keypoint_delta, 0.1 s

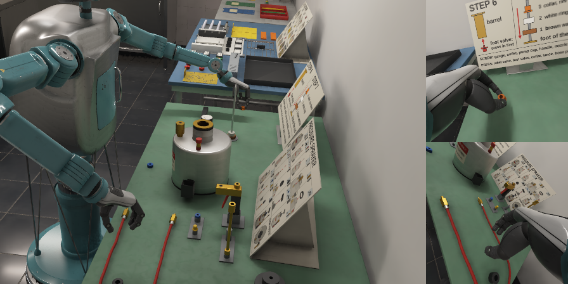R -191 754 899, 0 100 0, 91 0 41, 40, tips 15 19 124, 23 74 125, 6 74 125. L 188 799 1817, 17 87 -47, -97 5 -25, 4, tips 15 -32 124, 16 -57 125, 7 -44 63. Base. Camera 868, 3 48 88, 100 -6 0

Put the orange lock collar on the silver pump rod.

R500500500500500500500500500t500500500i500500500m500500500 L500446499503500502494500499t501490497i502510496m500500500 B500500500
